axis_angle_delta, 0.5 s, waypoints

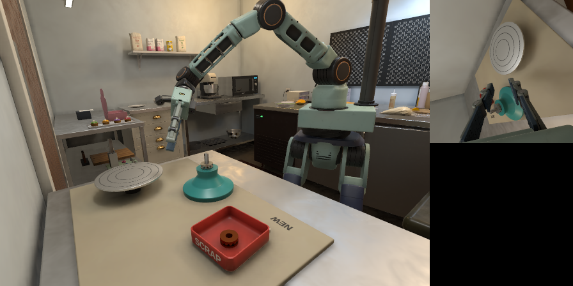R 612 -361 132, 72 29 -64, -43 -53 -73, 42. Camera 1077 101 306, -80 -53 -28, -53 84 -5

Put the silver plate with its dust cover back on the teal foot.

position: -1.4 -6.4 -1.3; rotation: 0.63 -0.66 -0.42 27.0
